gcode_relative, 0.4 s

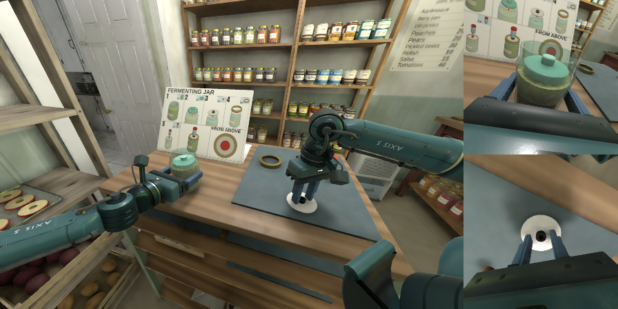R 321 -349 29, 0 1 -100, 12 99 1, 36. L 543 -73 54, 65 -75 -15, -76 -65 -1, 87. Base. Head -24 29. Camera 112 -37 344, 79 -36 -49, -41 -91 0

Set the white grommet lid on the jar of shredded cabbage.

T1 G91 G1 X0.1 Y0.0 Z-0.3 A0.0 B0.0 C0.0 S0.0
T2 G91 G1 X0.0 Y0.0 Z0.0 A0.0 B0.0 C0.0 S76.8
